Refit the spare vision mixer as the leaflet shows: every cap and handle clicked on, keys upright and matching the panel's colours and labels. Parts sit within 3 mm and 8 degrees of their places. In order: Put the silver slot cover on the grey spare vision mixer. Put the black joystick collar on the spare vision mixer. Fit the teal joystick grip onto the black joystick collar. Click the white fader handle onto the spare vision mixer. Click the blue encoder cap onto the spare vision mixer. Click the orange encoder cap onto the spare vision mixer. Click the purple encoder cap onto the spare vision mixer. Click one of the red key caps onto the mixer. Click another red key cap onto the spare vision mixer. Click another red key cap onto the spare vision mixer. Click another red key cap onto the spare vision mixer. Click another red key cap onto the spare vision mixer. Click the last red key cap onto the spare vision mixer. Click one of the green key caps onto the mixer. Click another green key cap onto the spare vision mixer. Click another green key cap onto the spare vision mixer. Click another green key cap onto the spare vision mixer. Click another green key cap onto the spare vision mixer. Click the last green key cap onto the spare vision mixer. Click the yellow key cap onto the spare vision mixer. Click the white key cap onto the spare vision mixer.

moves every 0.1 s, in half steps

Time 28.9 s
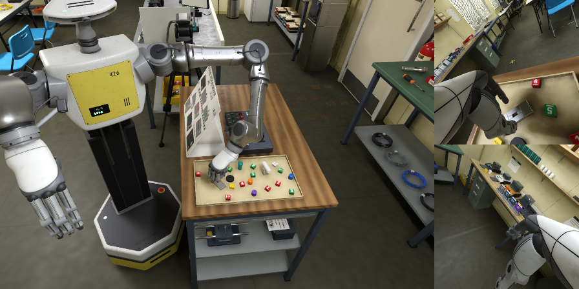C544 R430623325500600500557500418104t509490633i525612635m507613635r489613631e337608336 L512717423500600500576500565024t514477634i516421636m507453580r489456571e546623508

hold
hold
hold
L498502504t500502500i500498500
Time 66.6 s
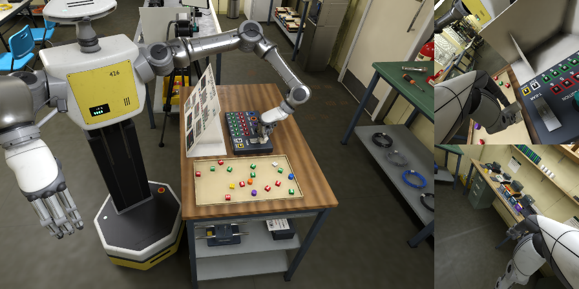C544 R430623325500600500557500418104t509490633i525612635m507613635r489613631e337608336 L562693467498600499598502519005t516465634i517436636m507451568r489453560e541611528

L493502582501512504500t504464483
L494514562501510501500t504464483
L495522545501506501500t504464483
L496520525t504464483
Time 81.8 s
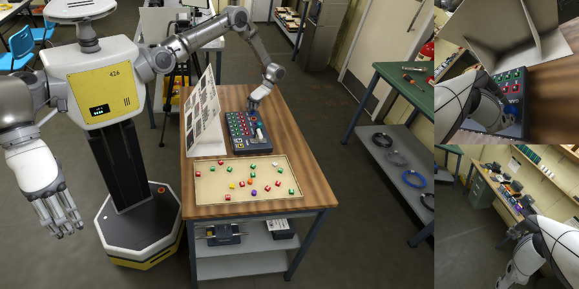C544 R430623325500600500557500418104t509490633i525612635m507613635r489613631e337609336 L559713536497600499579503561008t516465634i517430636m507451568r489454560e526601551

L499494501i500500499
L497492500t499502500i500498500
L496488501t498508500i500494500m500501503r500501503
L496482501t498511500i500490500m500501506r500501506
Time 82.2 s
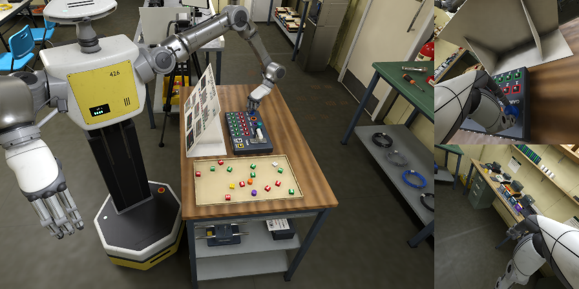C544 R430623325500600500557500418104t509490633i525612635m507613635r489613631e337609336 L559712536497600499579503561012t516468634i516427635m507452568r489454561e526600552

L497478500t498510500m500500506r500501506
L497476494500502500500i500496500m499500507r500501506
L494470478500506500500i500501500m499500506r500501505
L491460460500510500500i500501500m500501505r500501504
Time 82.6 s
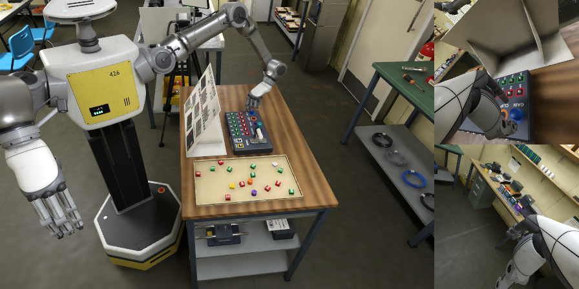C544 R430623325500600500557500418104t509490633i525612635m507613635r489613631e337609336 L559707534498600499580503559025t514478634i516420635m506452577r489456569e524597552

L490454434500516500500m500500502
L486456416500522500500m500500501
L486462403500526500500m500500501
L485468399500528500500
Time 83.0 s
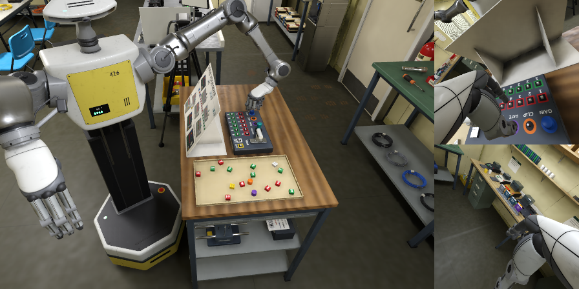C544 R430623325500600500557500418104t509490633i525612635m507613635r489613631e337609336 L557699518498600500588502547025t514478634i517420635m507453580r489456571e523594551

L485474396499528501500
L485478396499528501500
L485484393500528500500
L485488393500528500500
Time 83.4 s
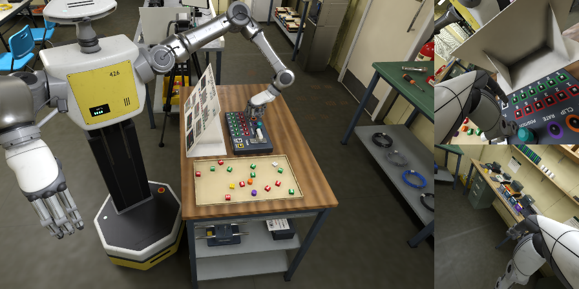C544 R430623325500600500557500418104t509490633i525612635m507613635r489613631e337609336 L554694495498600500596502527025t514478634i517420635m507453580r489456571e529600547

L482490393500528500500
L482492393500528500500
L484498391499528499500e544550426
L485502393497528500500e542548417
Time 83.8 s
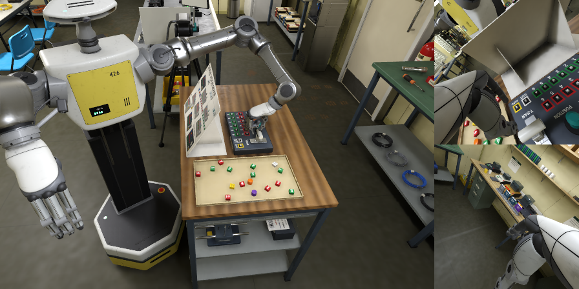C544 R430623325500600500557500418104t509490633i525612635m507613635r489613631e337609336 L552693472499600501600501506025t514478634i517420635m507453580r489456571e538611535

L483504394499528499500e538550410
L482510396500528500500
L483516394499528499500
L485524396499528499500
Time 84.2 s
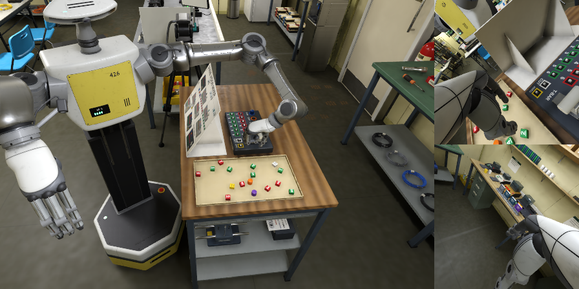C544 R430623325500600500557500418104t509490633i525612635m507613635r489613631e337609336 L550696449499600500599501485025t514478634i517420635m507453580r489456571e545621515

L484534401499526499500
L484544407499526499500
L486552424500522497500
L488558441500516497500
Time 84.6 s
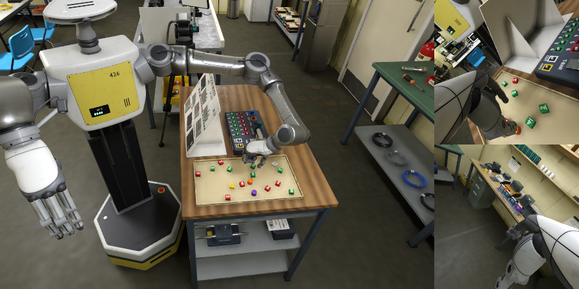C544 R430623325500600500557500418104t509490633i525612635m507613635r489613631e337609336 L547705429499600501594501467025t514478634i517420635m507453580r489456571e547632493

L492556464497510497500
L495548483
L499534496499502499500
L497522500
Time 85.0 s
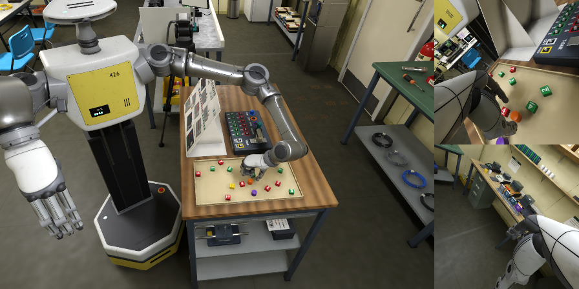C544 R430623325500600500557500418104t509490633i525612635m507613635r489613631e337609336 L547716424499600500593501462025t514478634i517420635m507453580r489456571e545638486

hold
L499502501
hold
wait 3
L498498504
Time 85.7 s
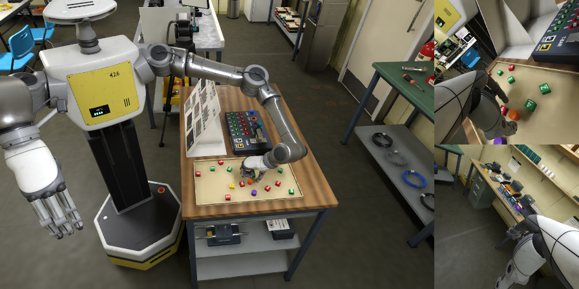C544 R430623325500600500557500418104t509490633i525612635m507613635r489613631e337609336 L547717423500600500593500462025t514478634i517420635m507453580r489456571e545639485

hold
hold
hold
L499506501t501497500i500503500
L500514500t501495500i500504500
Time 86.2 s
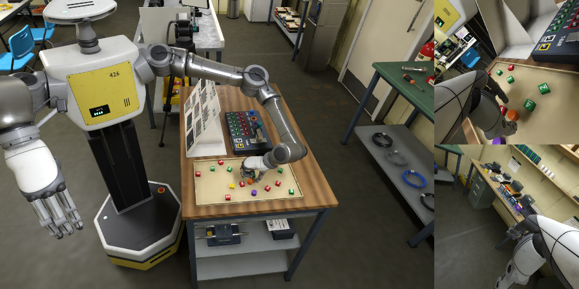C544 R430623325500600500557500418104t509490633i525612635m507613635r489613631e337609336 L547718424500600500593500462023t514477634i517422635m507453580r489456571e545639485

L499518501500502500500i500504500
L497516500t501496500i500504500
L497512500t501497500i500504500
L499506501t500497500i499504500
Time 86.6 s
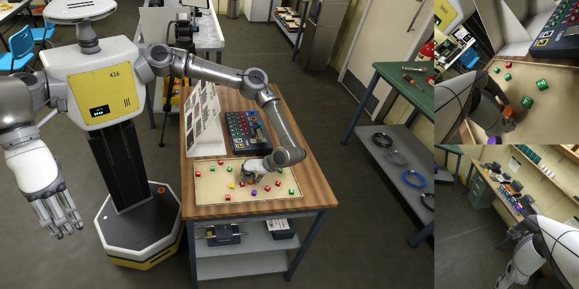C544 R430623325500600500557500418104t509490633i525612635m507613635r489613631e337609336 L547722424500600500592501461016t515472634i517426635m507453580r489456571e545641484

Lt500497500i499504500
Lt501497500i500504500
Lt500496500i500505500
Li501505500
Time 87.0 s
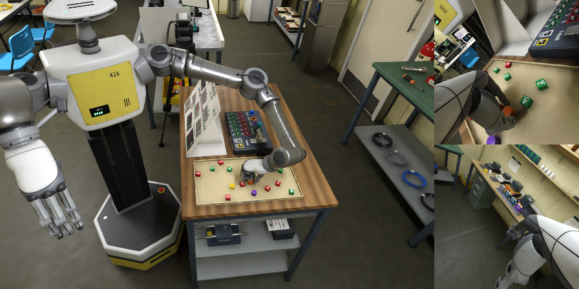C544 R430623325500600500557500418104t509490633i525612635m507613635r489613631e337609336 L547722424500600500592500461010t516468634i516431635m507453580r489456571e545642484

Lt500497500i500505500
Lt500501500i500501500
L499490501t501486496i502514495m500500498r500500499
L497478503t503473490i505526489m500500496r500500497
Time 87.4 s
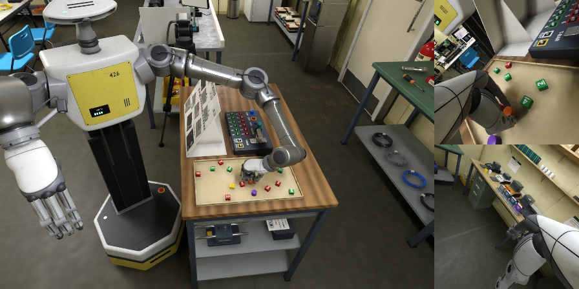C544 R430623325500600500557500418104t509490633i525612635m507613635r489613631e337609336 L547721424500600500592500461007t516467634i517435635m507453579r489456570e545641484

L500458508t505463484i507534483
L500440518t504465484m500500497r500500497
L503424540t504465484i502534482m500500497r500500497
L505418560t505465484m500500497r500500497
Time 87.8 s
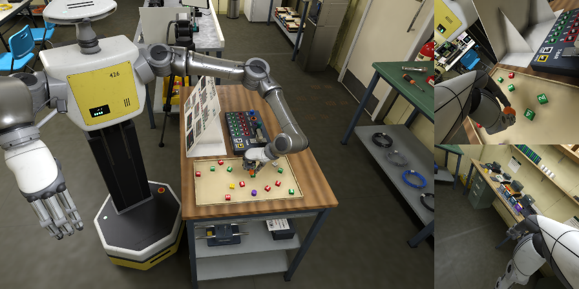C544 R430623325500600500557500418104t509490633i525612635m507613635r489613631e337609336 L548708429500600500592500461005t516465634i518435635m507453575r489456566e546634491

L510424580t504465484m500500497r500500497
L512436594t505465484m500500497r500499497
L512448604t505465484m500500497r500499497
L514458608t505465484m500500497r500499497
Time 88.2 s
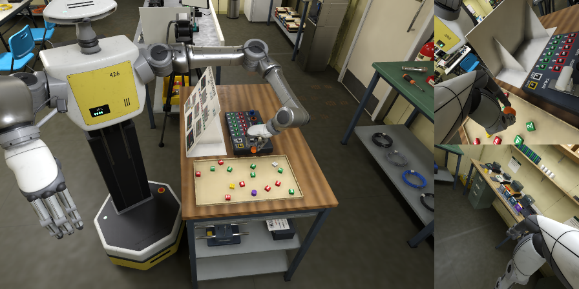C544 R430623325500600500557500418104t509490633i525612635m507613635r489613631e337609336 L550695449501600500592499461005t516465634i518435635m507453571r489455562e546623509

L515470613t505465484m500500497r500499498
L515478616t505465484m500499498
L515484616t505465484i506533483m500499498r500499499
L513490614t505465484
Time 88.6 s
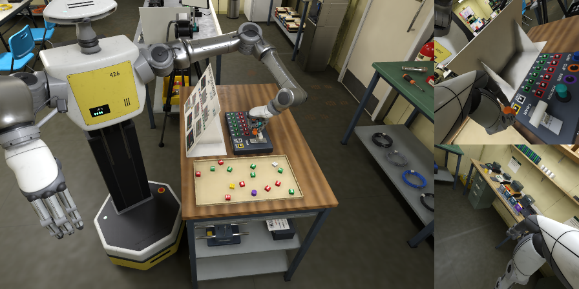C544 R430623325500600500557500418104t509490633i525612635m507613635r489613631e337609336 L553691473500600499592500461005t516465634i517435635m507452568r489454560e541613528

L513496614503498503500t505465484
L513502614t505468486i506531486
L515508616t504471488i505527488
L513514614t503479493i504520493m500499499r500499499
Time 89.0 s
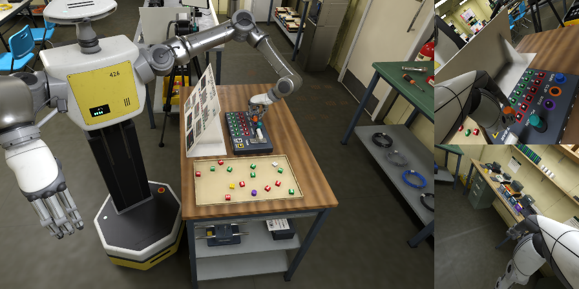C544 R430623325500600500557500418104t509490633i525612635m507613635r489613631e337609336 L556692498499600500593501462006t516465634i518435635m507452567r489454560e533605541

L514522611t502485495i502515494
L512530607t503481494i502519493
L510538593t504477491i503523490m500500501r500500501
L508544576t504473490i505526489
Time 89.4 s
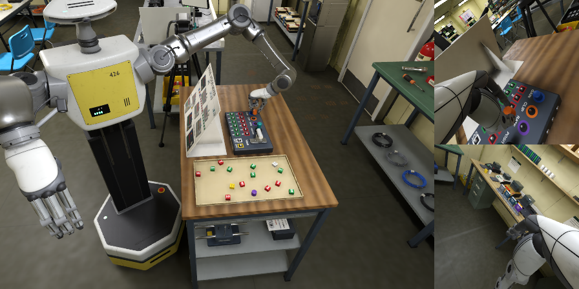C544 R430623325500600500557500418104t509490633i525612635m507613635r489613631e337609336 L559700519498600500593502462006t516465634i519435635m507451567r489453560e529601547

L505546554t504470487i504530486
L501542534t505466485i506532484
L499532517t505465484i507533483
L498520507t505465484
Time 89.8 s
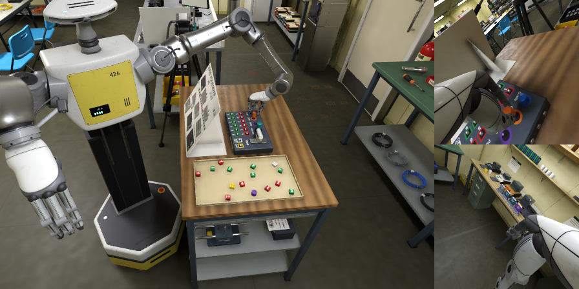C544 R430623325500600500557500418104t509490633i525612635m507613635r489613631e337609336 L560709526498600500593502462006t516465633i517435635m507451567r489453560e530604547

L497508503t505468486i506531485
Lt503476491i504524490m500500499r500500499
Lt503484495i503516495
Lt503485495i503515495
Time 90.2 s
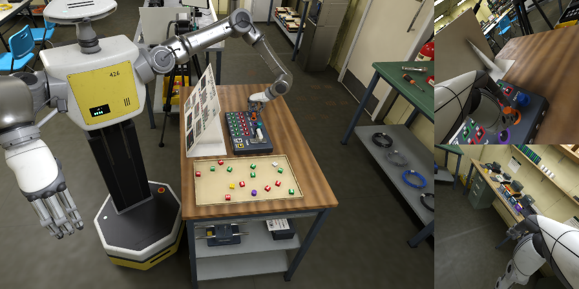C544 R430623325500600500557500418104t509490633i525612635m507613635r489613631e337609336 L560709526499600501593501462006t516465634i517434635m507451567r489453559e530604547

hold
Li502516494m500500501
L496498498
L496496498
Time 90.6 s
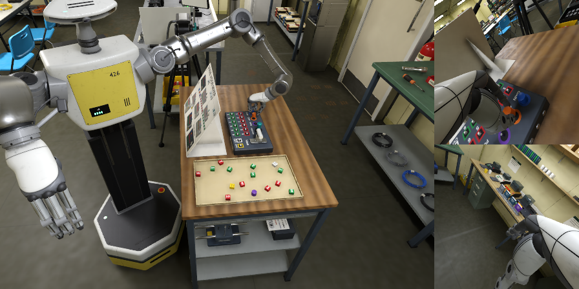C544 R430623325500600500557500418104t509490633i525612635m507613635r489613631e337609336 L560709526499600501593501462007t516465633i517434635m507451567r489453559e530604547

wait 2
L497498500
hold
L499500501500500503500
L500502503
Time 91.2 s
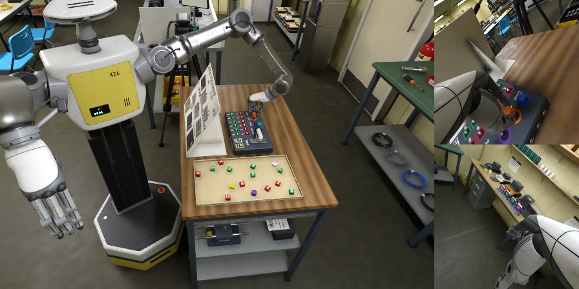C544 R430623325500600500557500418104t509490633i525612635m507613635r489613631e337609336 L560709526498600501593502462007t516465633i517434635m507451567r489453559e530605546

L500502503500500503500
L499502501
L497506500
L497508500
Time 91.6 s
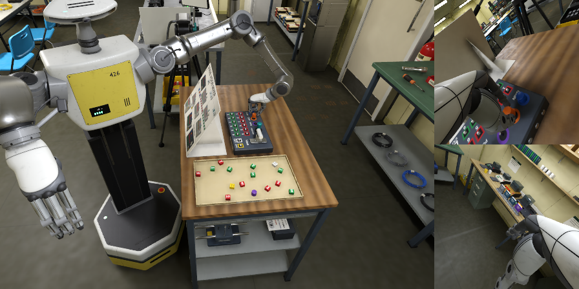C544 R430623325500600500557500418104t509490633i525612635m507613635r489613631e337609336 L560711526496600500593503462007t516465633i517434635m507451567r489453559e531606546

L497506500
hold
hold
hold
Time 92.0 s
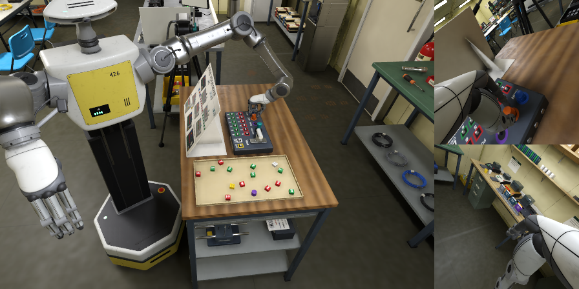C544 R430623325500600500557500418104t509490633i525612635m507613635r489613631e337609336 L560712526497600500593503462007t516465633i517434635m507451567r489453559e531607546

L496504501
L496512501
L499516501
L499516501
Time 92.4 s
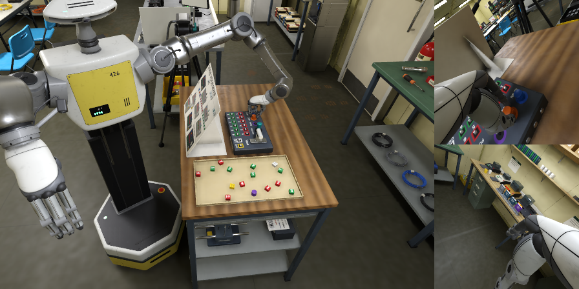C544 R430623325500600500557500418104t509490633i525612635m507613635r489613631e337609336 L560713526497600500593503462007t516465633i517434635m507451567r489453559e532608545

L497516500t503481494i504520493r500500501
L497512500t503477492i504523491
L497506500t504473490i505526489
L499500501t504470488i505530487
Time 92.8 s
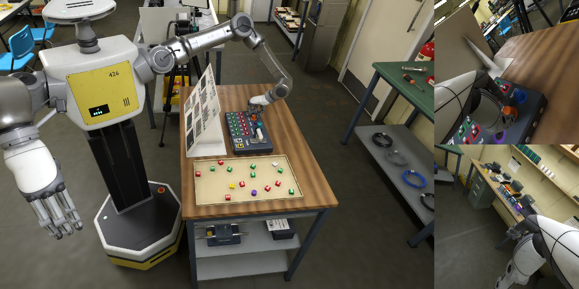C544 R430623325500600500557500418104t509490633i525612635m507613635r489613631e337609336 L560713526497600501593503462006t516465633i517434635m507451567r489453560e532608545

L497494500t505467486i507533485
L497490500t505466484i507534483
L497494500t505466484
L497498500t504469487i506531485
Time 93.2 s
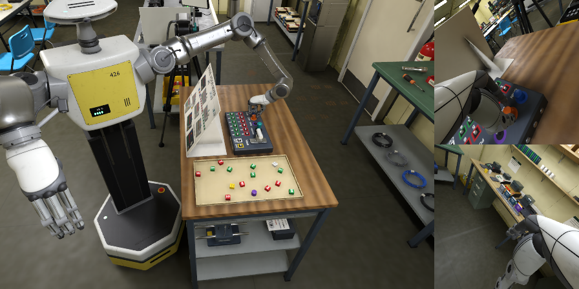C544 R430623325500600500557500418104t509490633i525612635m507613635r489613631e337609336 L560713526496600500593503462005t516464633i517435635m507451567r489453560e532608545

Lt505466484i507534482
Lt504469487i506532485
Lt503476491i504524490m500500499r500500499
Lt503483494i503518493
Lt502489497i502512496
L497498500t501496499i501504499m500500501r500500501
L497500500t500499500i500501500m500500501r500500501
L497498500t500500499i500500499
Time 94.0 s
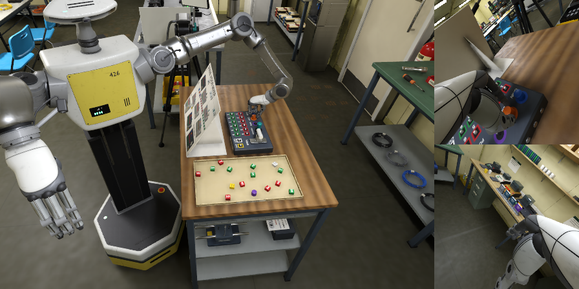C544 R430623325500600500557500418104t509490633i525612635m507613635r489613631e337609336 L560713526497600500593503462008t516466634i517433636m507451567r489453560e532608545

Li500500499
L497496500t500501500
L497494500t500502500i500498500
L497488500t499507500i500494500m500502503r500502503
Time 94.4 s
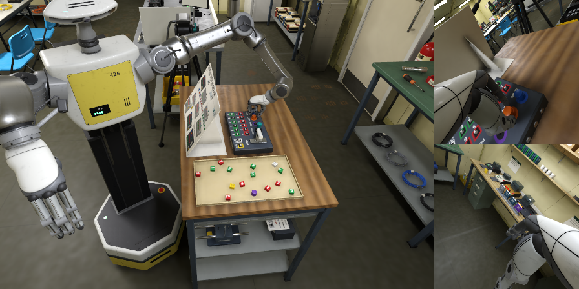C544 R430623325500600500557500418104t509490633i525612635m507613635r489613631e337609336 L560713526497600500593503462011t516468633i517431635m507451568r489453560e532608545

L496482501t498509500i499489500m500501504r500503507
L496478501t498509500m500502508r500503507
L497474497t499505501m500501508r500501506
L497464484m499500507r500501504
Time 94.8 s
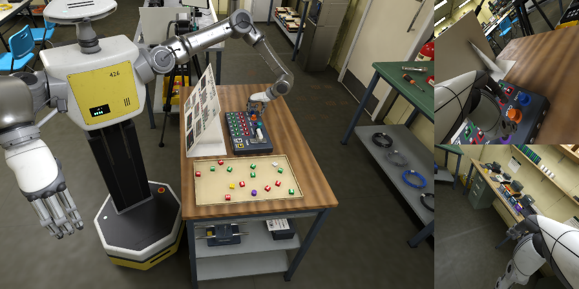C544 R430623325500600500557500418104t509490633i525612635m507613635r489613631e337609336 L560707524497600500593503462025t514478634i516420635m507453578r489456569e530604546

L493454468500498500500m499499504r500500503
L492448443500496500500
L489450419500494500500r500500501
L487460402500494500500m500500501
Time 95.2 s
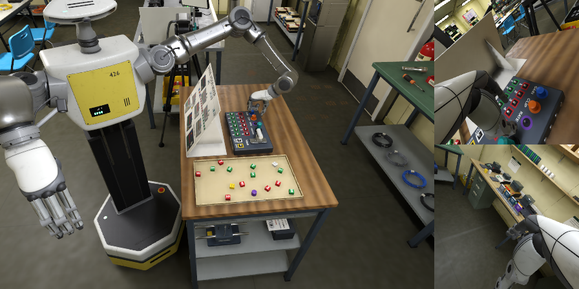C544 R430623325500600500557500418104t509490633i525612635m507613635r489613631e337609336 L559698511497600500594503465026t514478634i516420635m506453579r489457571e530603546

L485472396500494500500e525522467
L486480392500492500500e529526458
L486486392499492499500
L485492393499492499500
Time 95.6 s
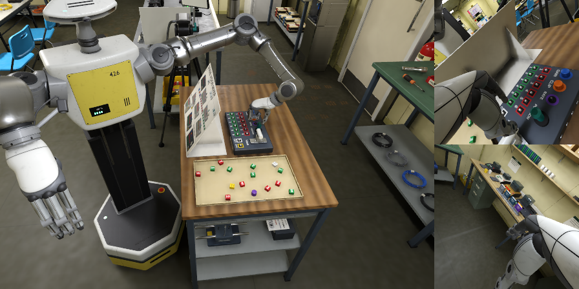C544 R430623325500600500557500418104t509490633i525612635m507613635r489613631e337608336 L557694488498600501595502470025t514478634i516420635m506453580r489457571e536608538

L484494391499492499500
L485498390500492500500
L485502390499494499500
L485506390499494499500
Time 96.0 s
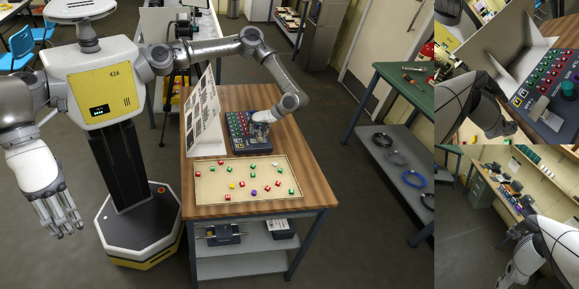C544 R430623325500600500557500418104t509490633i525612635m507613635r489613631e337608336 L555695464498600501597502475025t514478634i516420635m506453580r489457571e542616525

L485510393499492499500
L485512393499492499500e518536415
L485516393499494499500e515534409
L485520393499494499500
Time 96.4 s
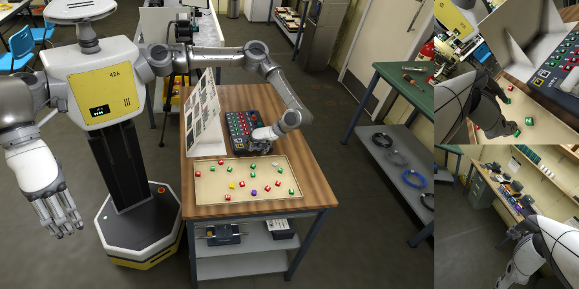C544 R430623325500600500557500418104t509490633i525612635m507613635r489613631e337609336 L552698441498600501598502480025t514478634i516420635m506453580r489457571e546624508

L485524396497494497500
L486530397497492497500
L487538404
L488544414499494499500
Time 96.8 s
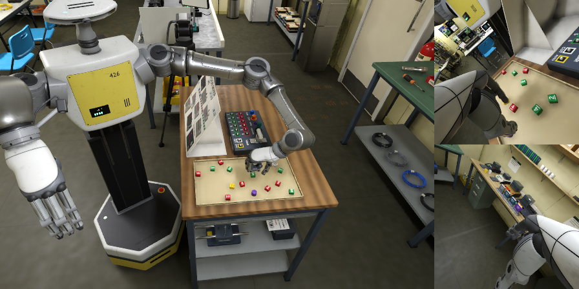C544 R430623325500600500557500418104t509490633i525612635m507613635r489613631e337609336 L550705419499600501599501485025t514478634i516420635m506453580r489457571e546632489

L490548429
L491546451497496497500
L494542473
L498532489
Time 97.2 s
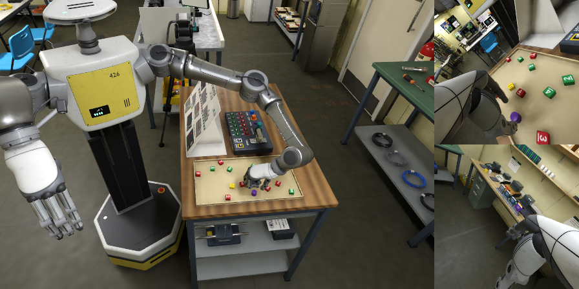C544 R430623325500600500557500418104t509490633i525612635m507613635r489613631e337609336 L549715409499600501599501487025t514478634i516420635m506453580r489457571e544640477

L497522497
L499510501
hold
hold
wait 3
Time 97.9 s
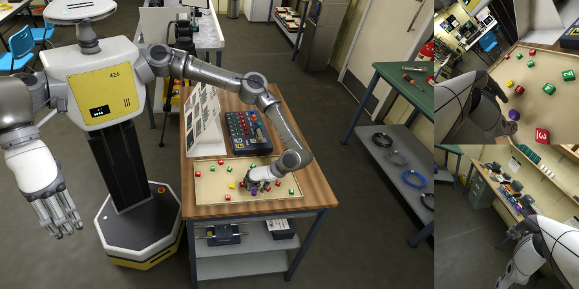C544 R430623325500600500557500418104t509490633i525612635m507613635r489613631e337609336 L549717409500600500599500487025t514478634i516420635m506453580r489457571e543642476

L498498504
hold
hold
hold
L499506501t501495500i500502501
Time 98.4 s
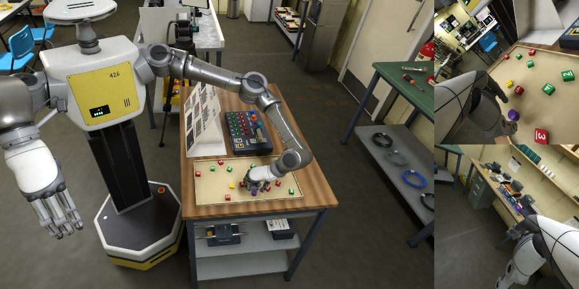C544 R430623325500600500557500418104t509490633i525612635m507613635r489613631e337609336 L550717409500600500599500487025t514478634i516420635m506453580r489457571e543642476

L499514501t501494500i500504501
L499518501t501494500i500505500
L499518501t501495500i500507500
L499512501t501495500i500507500
